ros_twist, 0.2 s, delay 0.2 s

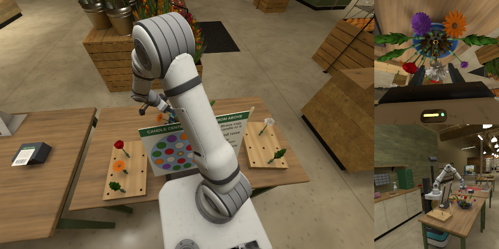R 552 97 232, 22 -53 -82, 90 43 -4, 59. Base. Head -14 54. Camera -5 133 830, 57 -14 -81, -24 -97 0

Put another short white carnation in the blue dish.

twist: {linear: {x: 0.010, y: -0.034, z: -0.088}, angular: {x: 0.00, y: 0.00, z: 0.00}}
gripper: {position: 0.056}
cmd_vel: {linear: {x: 0.000, y: 0.000}, angular: {z: 0.00}}
head: {pan: 0.00, tilt: 0.00}
